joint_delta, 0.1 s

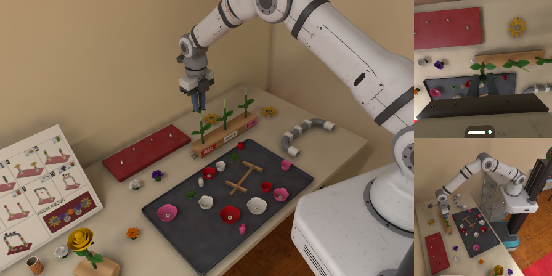R joints -19 58 70 0 51 -1, 698 222 924, 1 0 -100, 34 -94 0, 16. Torso joints 596. Base. Camera -202 500 1553, 73 -24 -63, -36 -93 -6

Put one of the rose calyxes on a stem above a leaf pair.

R499501507500492501497 B500500500
